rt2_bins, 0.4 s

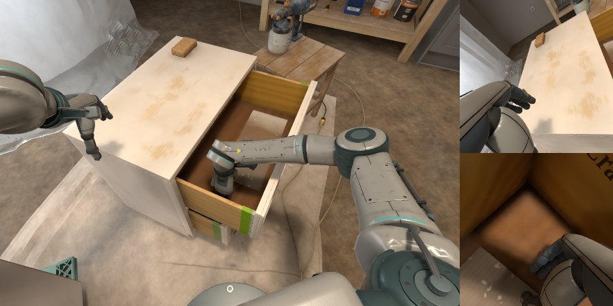R 515 -162 494, 50 -41 -76, -59 48 -65, 30, tips 15 25 122, 21 70 123, 4 70 123, -12 70 120, -28 72 108. L 530 144 847, 0 0 -100, -98 19 0, 93, tips 15 10 122, 21 -103 119, 4 -105 123, -13 -106 119, -28 -102 98. Camera 120 -22 1241, 56 -18 -81, -30 -95 0

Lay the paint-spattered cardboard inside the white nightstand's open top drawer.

0 124 132 185 127 127 128 173 128 128 128 128 128 128 128 128 128 128 128 128 128 128 128 128 128 128 128 128 128 0 128 128 128 128 128 128 128 128 128 128 128 128 128 128 128
